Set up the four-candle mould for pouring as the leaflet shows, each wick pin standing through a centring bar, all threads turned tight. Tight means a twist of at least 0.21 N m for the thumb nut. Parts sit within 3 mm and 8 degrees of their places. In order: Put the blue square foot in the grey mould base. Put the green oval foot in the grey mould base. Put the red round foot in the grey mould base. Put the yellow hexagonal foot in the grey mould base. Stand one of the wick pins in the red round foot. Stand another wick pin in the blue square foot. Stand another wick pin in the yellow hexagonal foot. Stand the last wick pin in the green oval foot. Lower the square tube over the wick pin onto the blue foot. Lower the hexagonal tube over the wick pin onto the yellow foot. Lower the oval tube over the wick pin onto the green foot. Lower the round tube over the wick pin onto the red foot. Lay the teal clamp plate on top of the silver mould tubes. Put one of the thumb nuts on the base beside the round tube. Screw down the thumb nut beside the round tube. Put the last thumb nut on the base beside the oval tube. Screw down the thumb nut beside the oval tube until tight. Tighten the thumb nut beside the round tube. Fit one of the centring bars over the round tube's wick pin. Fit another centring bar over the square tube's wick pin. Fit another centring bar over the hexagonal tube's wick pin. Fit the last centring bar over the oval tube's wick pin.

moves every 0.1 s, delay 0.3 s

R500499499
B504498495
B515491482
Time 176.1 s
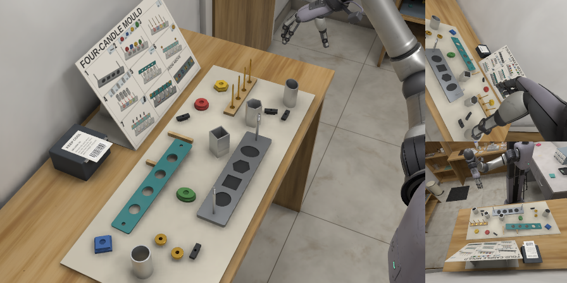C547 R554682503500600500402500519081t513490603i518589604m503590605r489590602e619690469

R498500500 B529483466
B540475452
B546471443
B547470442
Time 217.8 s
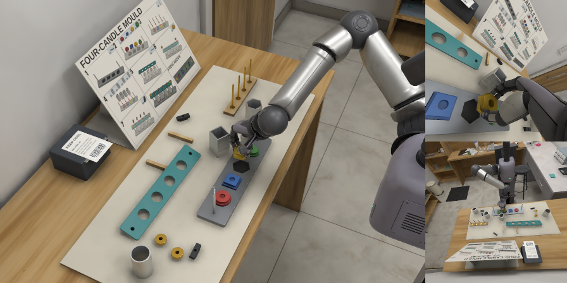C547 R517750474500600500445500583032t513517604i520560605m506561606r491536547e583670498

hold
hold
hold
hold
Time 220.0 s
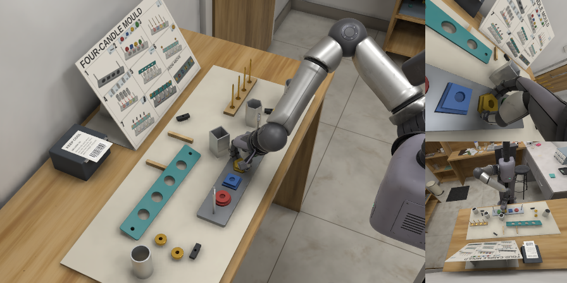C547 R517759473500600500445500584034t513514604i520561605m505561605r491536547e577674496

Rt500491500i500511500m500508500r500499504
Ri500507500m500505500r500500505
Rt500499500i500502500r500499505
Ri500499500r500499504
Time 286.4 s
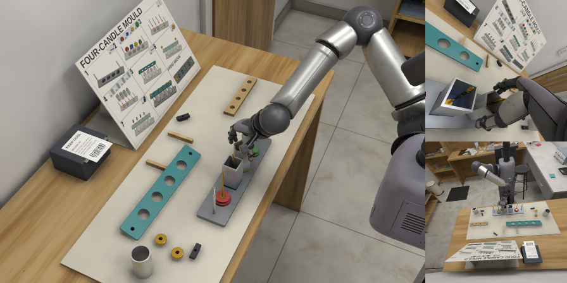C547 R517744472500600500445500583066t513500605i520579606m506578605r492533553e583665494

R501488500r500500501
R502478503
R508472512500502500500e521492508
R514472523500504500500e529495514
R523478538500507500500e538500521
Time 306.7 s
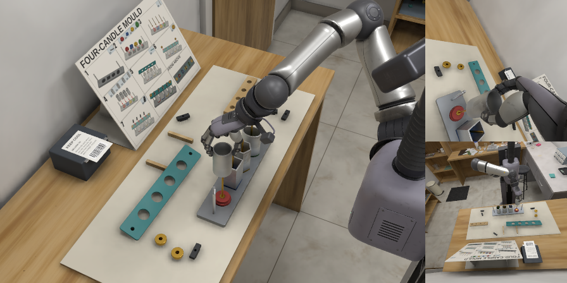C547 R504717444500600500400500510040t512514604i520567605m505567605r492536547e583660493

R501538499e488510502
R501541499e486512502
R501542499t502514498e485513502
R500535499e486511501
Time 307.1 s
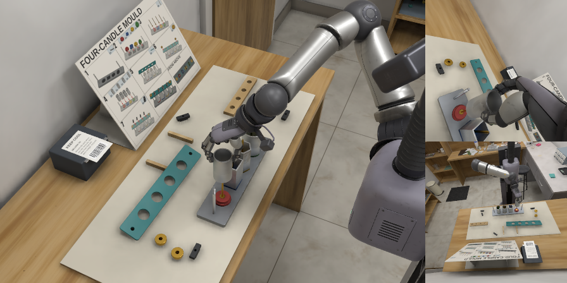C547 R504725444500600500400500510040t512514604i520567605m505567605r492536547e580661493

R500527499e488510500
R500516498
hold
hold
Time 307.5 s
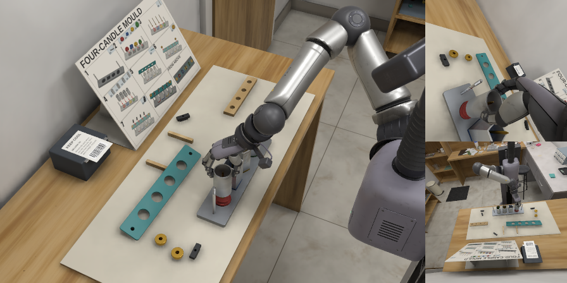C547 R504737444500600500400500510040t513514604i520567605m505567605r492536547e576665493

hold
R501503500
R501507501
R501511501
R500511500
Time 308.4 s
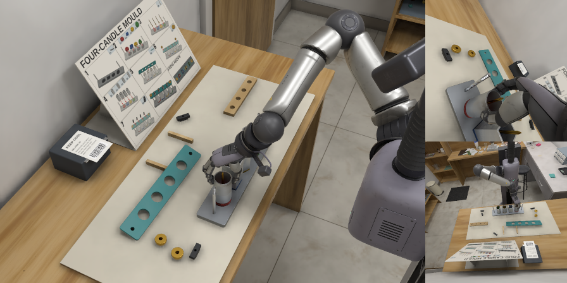C547 R504744445500600500400500510040t513514604i520567605m505567605r492536547e574668494

hold
Rt500507499i500497500m500496499
Rt500501500i500500501m500499500
Rt500499500i500502500m500502500
Rt500497500i500503500m500503500
Rt500496500i500504499m500504500
Rt500493500i500505500m500505500r500499502
Rt500495500i500503500m500503500r500499504
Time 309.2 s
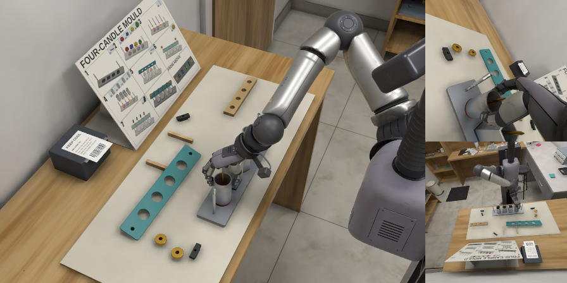C547 R504744444500600500400500510044t513512604i520569606m505569605r492536547e573668494

Ri500501500m500501500r500498505
Rr500499505
Rr500499504
Rr500500503
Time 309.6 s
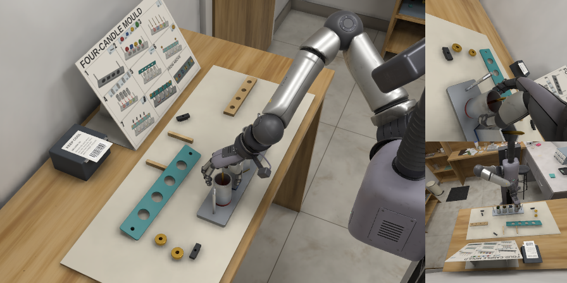C547 R504744445500600500400500510054t513507605i520573606m505573605r492535550e573668494

R500499499
R500492499
R500481499
R493469500500503500500
R483464502500506500500
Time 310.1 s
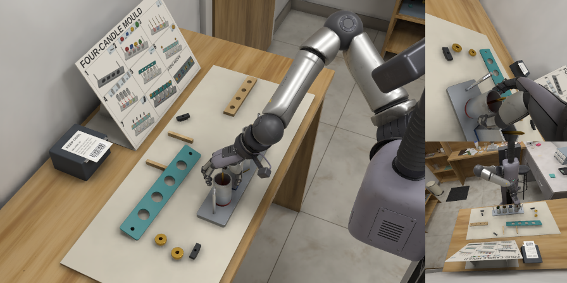C547 R504744445500600500400500510054t513506605i520573605m505573605r492534555e573668494

R469470504501510500500e490492487
R456485507501513500500
R446506509500516500500
R440524510500518500500
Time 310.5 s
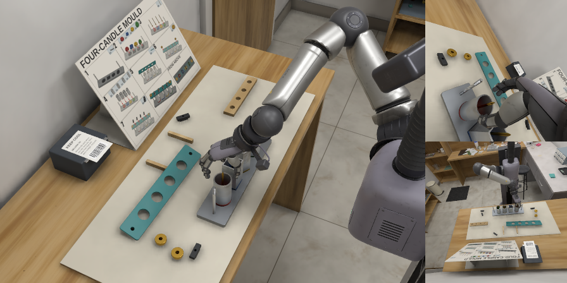C547 R502736445500600500401500512054t513506605i520573605m505573605r492534555e575664492

R440535510500518500500
R443538509501517501500e454532471
R454536508501514501500
R469533505501510501500
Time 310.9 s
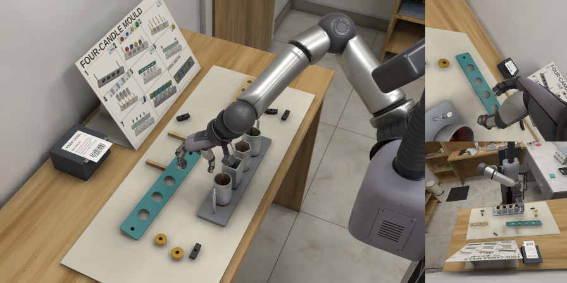C547 R486735448501600500404501529054t513506605i520573605m505573605r492534555e565666485

R484525503
R494515500
R499506500500501501500
R500501500
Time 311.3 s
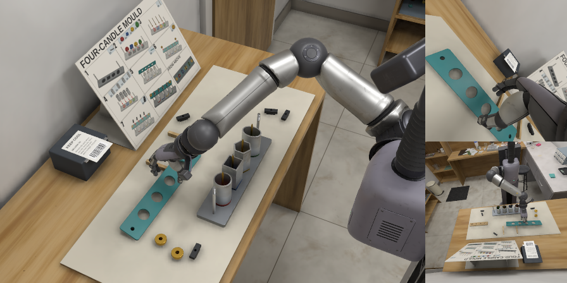C547 R469748451501600500411501546054t513506605i520573605m505573605r492534555e551676476

hold
hold
R501504498503500503500t500501500m500499500
R501509498507500506500t500509500i500496500m500496500r500500499
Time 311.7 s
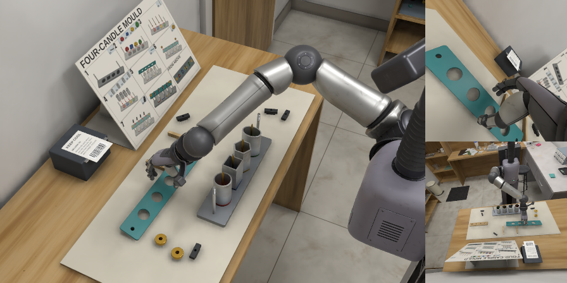C547 R467752452500600500412500548054t513506605i520573605m505573605r492534555e549678475

R502512497509500508500t500503500i500497500m500497500r500500501
R502513497510500508500t500507500i500496500m500496500r500500499
R501512498507500506500t501516497i499491499m500491498r500500498
R501511498505500504500t499499500i500499500m500499500r500500501
R501510499t499494500r500500501
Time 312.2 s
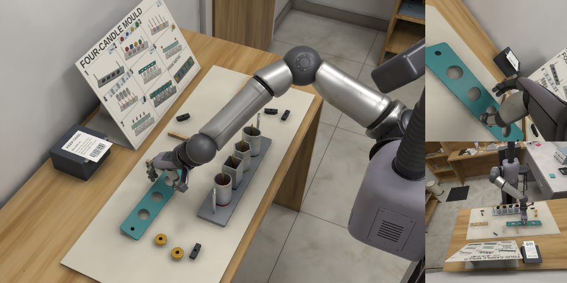C547 R467754452495600506412493547046t513511605i520570605m505570605r492534555e548678473

R500509499
R497507501e497509502
R493504504
R490501506
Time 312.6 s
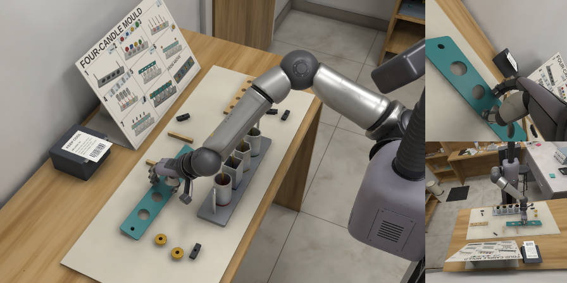C547 R467758451489599513413485547040t513514604i520567605m505567605r492534555e546679471

R489500506
R492500504
hold
Rt501502500m500501500
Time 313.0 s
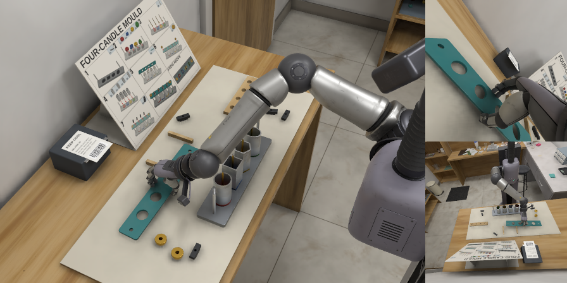C547 R465760452489599513413484547046t512509604i520568605m505568605r492534555e545681471

R500500500
hold
Rt500498501i500504500m500505501
Rt500489500i500511500m499513500
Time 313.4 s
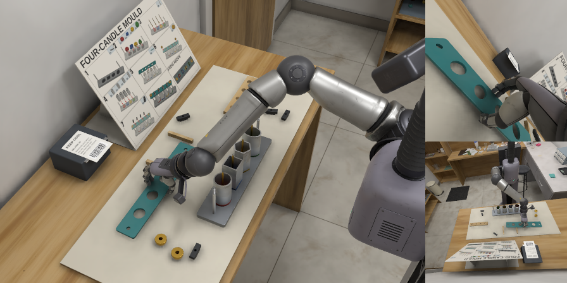C547 R463760454489599513413484547046t513510604i520568605m505569605r492534555e545682471

Rt500488500m499515500
Rt500493500m500509500
Rt500498500m500501500
Rm501497500
hold
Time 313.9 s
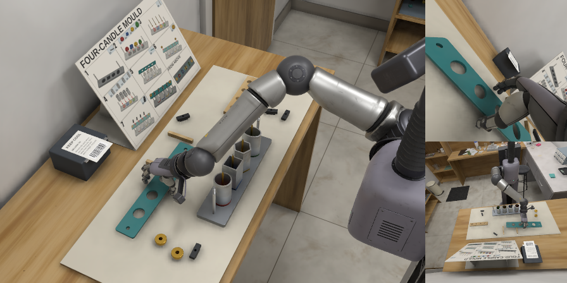C547 R463760454489599513413484547068t513500605i520578606m505581605r492534555e545682471

R499500500499500497500m500498500
R499501500497500495500
R498502501496500493500
R498502501496500492500
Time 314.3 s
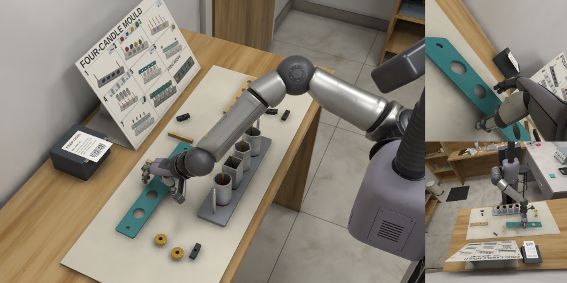C547 R463760454489599513413485547068t513499605i520579605m506580605r492534555e545682471

R498501502496500492500
R498501500496500493500
hold
hold
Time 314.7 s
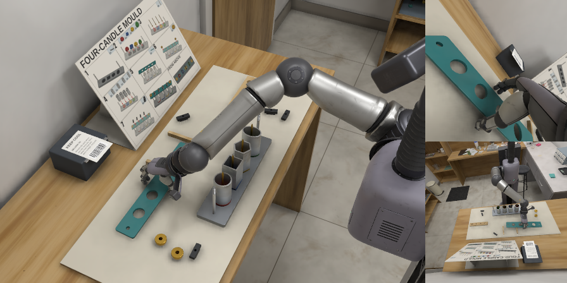C547 R462761454498600509412494547067t513499605i520579605m505579605r492534555e544684471

hold
hold
hold
hold
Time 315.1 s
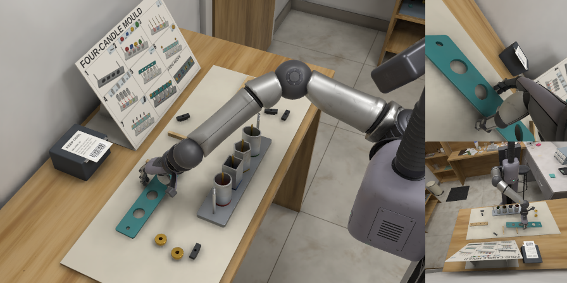C547 R462761454503600506412500547067t513499605i520579605m505579605r492534555e544686471

R501499500
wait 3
Rt500503500i500496500m500496500
Rt500511500i500488500m500488500
Rt500511500m500488500
Rt500510500i500489500m500488500
Rt500503500i500499500m500499499
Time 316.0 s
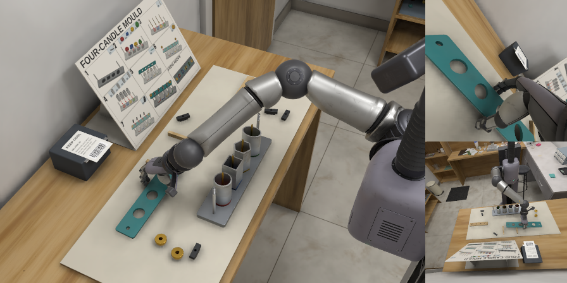C547 R462761454503600506412500547063t513501605i520577605m505577605r492534555e544685471

Rt501512500i499497500m500496499r500500498
Rt501521498i499493499m500493498
Rt501523497i499491499m500491498r500500497
R500498500t501523497i499489499m500489498
R500490500i499488499m500488498r500500498
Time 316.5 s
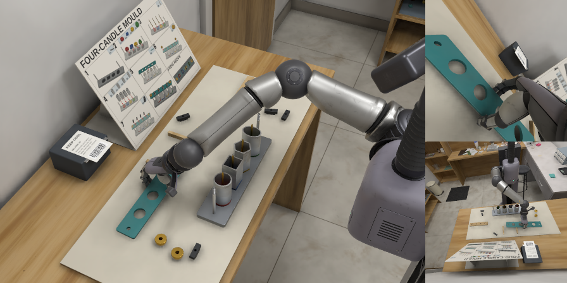C547 R462761454503600506412500547053t513505605i520570606m505570605r492534555e544685471

R501482500r500500498
R501475499500500500500r500500498
R501474499
R500480499r500500498
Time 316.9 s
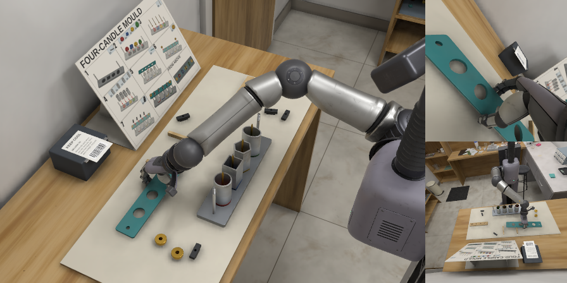C547 R462760454503600506412500547051t513507605i520570605m505570605r492534552e544685471

R501489499
hold
Rr500501499
hold
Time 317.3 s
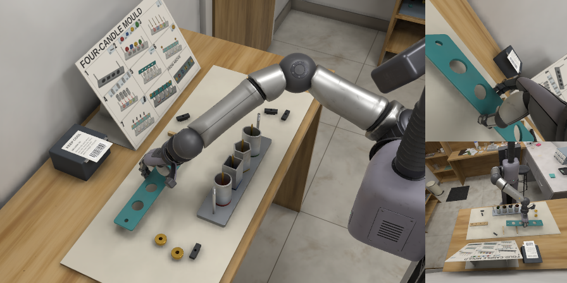C547 R462753454503600506412500547051t513507605i520570605m506570605r492534549e546681471

R501497499
R504489500498500501500r500501499
R509481502495500502500
R522474505495499503500e522481524
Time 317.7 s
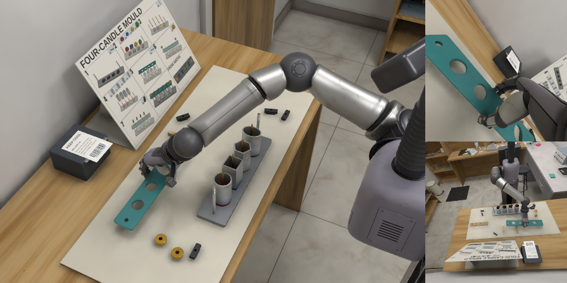C547 R462753454503600506412500547051t513507605i520570605m506570605r492535548e546681471

R535471507496499502500e530476529
R548469510498498501500e539471533
R557467512e546469532
R562467513500498500500e552471532
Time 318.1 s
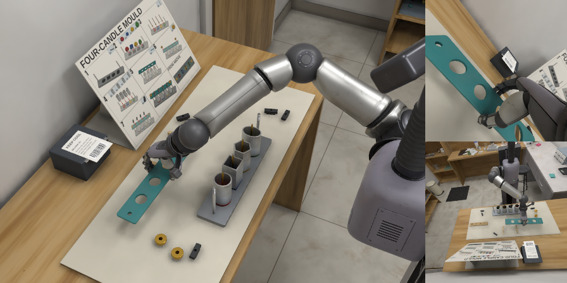C547 R466747455501600501412500547051t513507605i520570605m506570605r492536547e549677475

R564468513e556476530
R565471513500498499500e559482529
R564475513e560489527
R559484511500498499500e555497524
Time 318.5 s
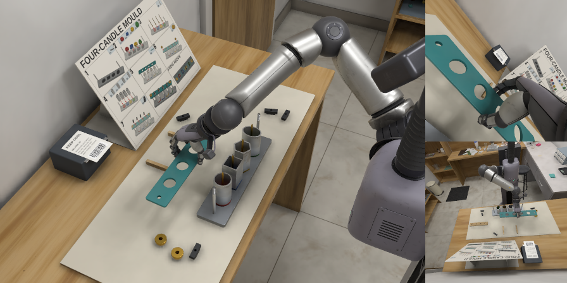C547 R488735460499600500411499545051t513507605i520570605m506570606r492536547e569665489

R550493510
R536503507
R522509504
R510509501
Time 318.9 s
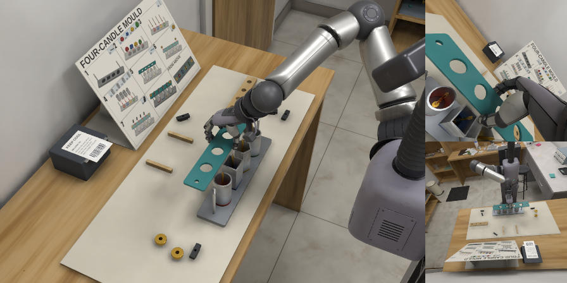C547 R508729464499600500410499543051t513507605i520570605m506570606r492536547e589663497

hold
hold
hold
hold
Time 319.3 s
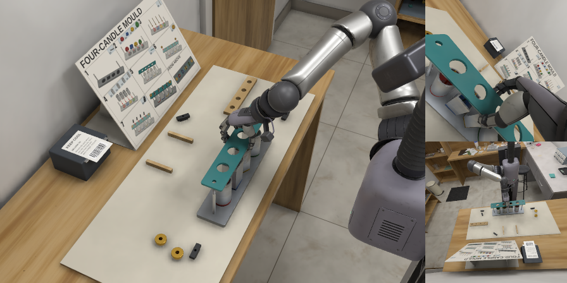C547 R514731466500600500410500543051t513507605i520570605m506570606r492536547e593664500

R500503499
R499506499
R500508498
R500508498
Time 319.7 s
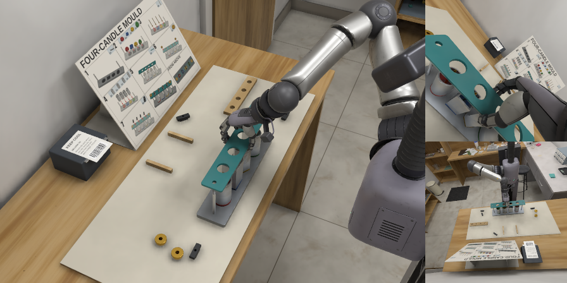C547 R514732466500600500410500543051t513507605i520570605m506570606r492536547e593664500

R500508498
R500508499
R500506499
hold
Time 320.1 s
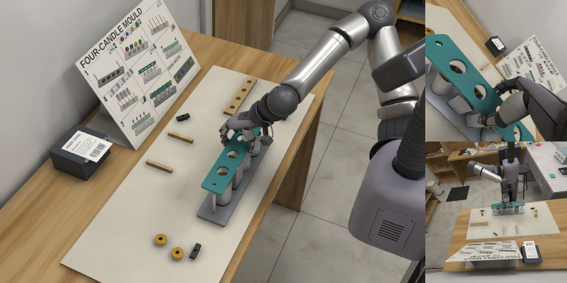C547 R514735466500600500410500543051t513507605i520570605m506570606r492536547e591665500

hold
hold
hold
hold
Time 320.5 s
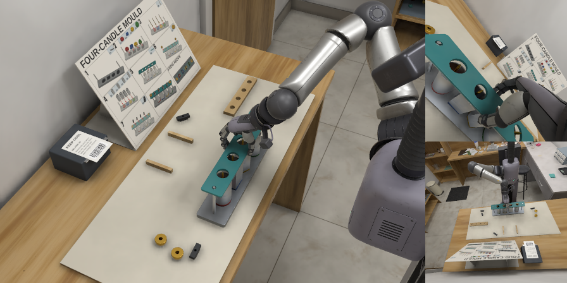C547 R514737466500600500410500543051t513507605i520570605m506570606r492536547e591665500

hold
R499498498
Rt500522497i500489499m499488497r500501499
hold
R500499499
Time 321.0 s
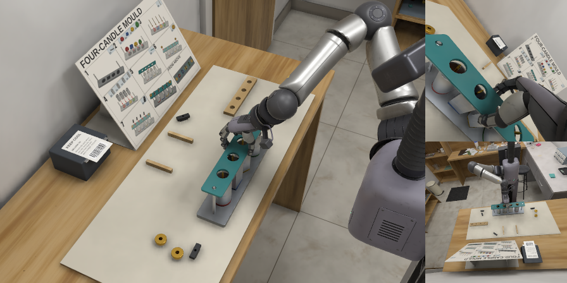C547 R514737466500600500410500543051t513507605i520570605m506570606r492536547e590665500

hold
hold
R500503499
R501507499
R501511499
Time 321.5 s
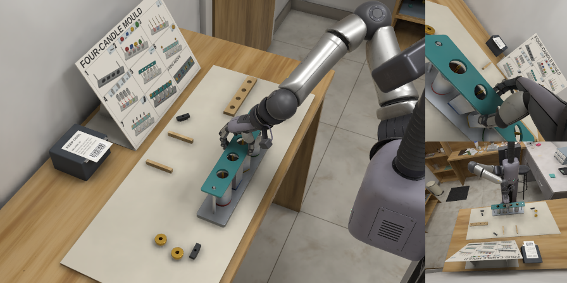C547 R514737466500600500410500543051t512507605i520570605m505570605r492537546e590665500

R500510499
R500507498
hold
hold
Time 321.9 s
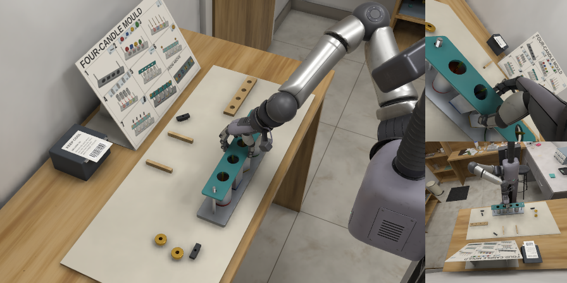C547 R514740466500600500410500543051t512507605i520570605m505570605r492537546e589666500

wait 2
R500500499t501511499i500495500m500494499
Rt501500500i500499500m500499500
Rt500499500i500502500m500501500
Rt500498500i500503500m500503500
Rt500497500i500504500m500504500
Rt500494500i500506500m500507500r500499502
R500499499501500501500t500496500r500499504
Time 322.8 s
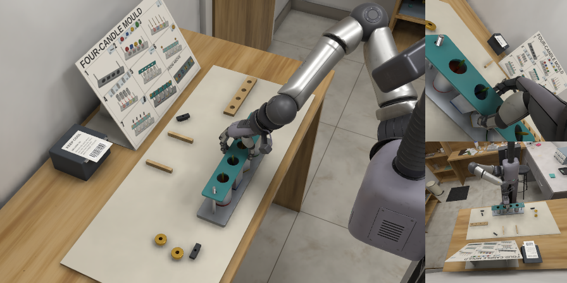C547 R514741466500600500410500543054t512505605i520572605m505571605r492537546e589667500

Rr500499504
Rr500499505
R500499499500500500500r500499504
Rr500499504
